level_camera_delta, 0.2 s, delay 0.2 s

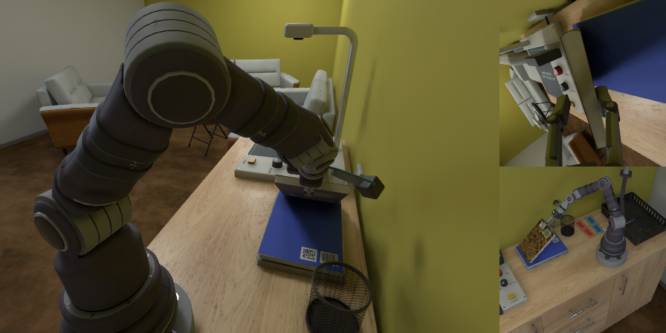R 115 247 406, 20 67 71, -19 74 -64, 32. Camera 1215, 0 47 88, 100 0 0

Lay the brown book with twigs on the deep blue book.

R499501499500500500519
